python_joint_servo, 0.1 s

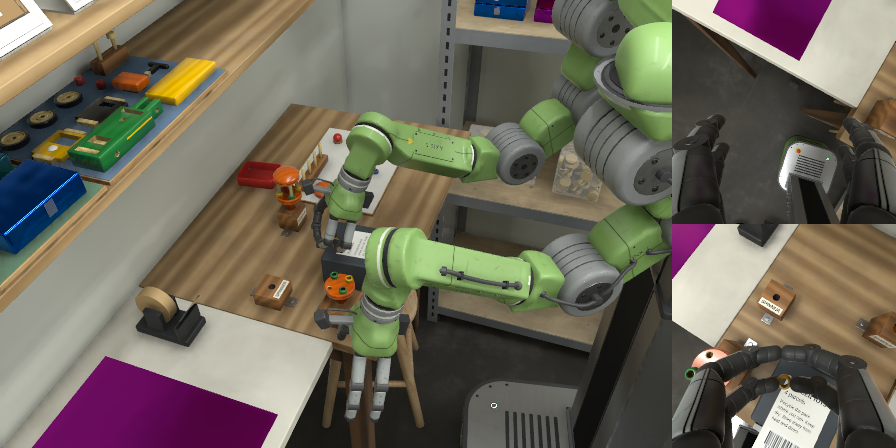R joints -27 -7 53 72 140 113 -123, 549 26 122, 40 14 -91, 36 -93 1, 0, tips 18 -8 130, 18 5 130, -18 13 130, -18 -13 130. L joints 24 -41 84 77 133 133 -147, 431 343 151, 25 7 -97, 26 -96 0, 126, tips 18 74 147, 18 -74 147, -18 -74 147, -18 74 147. Torso joints 793. Base. Camera 304 907 979, 18 -73 -66, -98 -18 -7
right.servo_j([-0.469, -0.118, 0.916, 1.254, 2.440, 1.980, -2.142])
right.gripper.move(0.000)
right.move_thumb(0.018, -0.008, 0.130)
right.move_index(0.018, 0.005, 0.130)
right.move_middle(-0.018, 0.013, 0.130)
right.move_ring(-0.018, -0.013, 0.130)
left.servo_j([0.417, -0.713, 1.463, 1.343, 2.327, 2.318, -2.559])
left.gripper.move(0.126)
left.move_thumb(0.018, 0.074, 0.147)
left.move_index(0.018, -0.074, 0.147)
left.move_middle(-0.018, -0.074, 0.147)
left.move_ring(-0.018, 0.074, 0.147)
torso.move(0.793)
base.move(0.000, 0.000, 0.000)

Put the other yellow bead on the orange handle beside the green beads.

right.servo_j([-0.552, -0.039, 0.897, 1.194, 2.456, 1.972, -2.146])
right.move_thumb(0.018, -0.007, 0.130)
right.move_index(0.018, 0.002, 0.128)
right.move_middle(-0.018, 0.011, 0.129)
right.move_ring(-0.018, -0.011, 0.129)
left.servo_j([0.418, -0.713, 1.463, 1.342, 2.328, 2.318, -2.560])
